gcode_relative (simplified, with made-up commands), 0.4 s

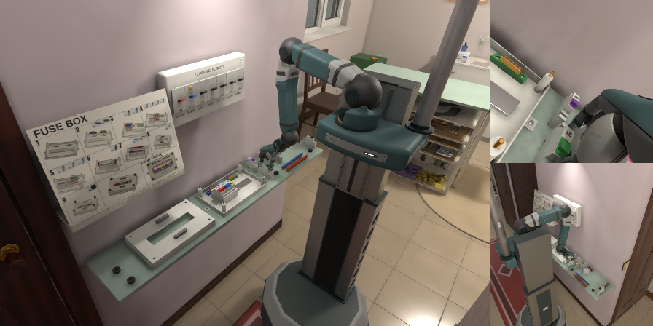R -23 -403 76, -3 -2 -100, -15 -99 2, 24, tips 15 19 124, 16 73 125, 6 44 72. Base. Camera 1013 343 936, -63 -54 -56, -66 75 3

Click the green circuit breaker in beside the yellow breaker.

G91 G1 X8.9 Y-7.6 Z62.6 A0.1 B0.0 C1.3 S9.1
M100 (thumb) 0.0 3.1 -1.2
M100 (index) 0.1 -2.5 -0.1
M100 (middle) 0.1 0.1 -4.6
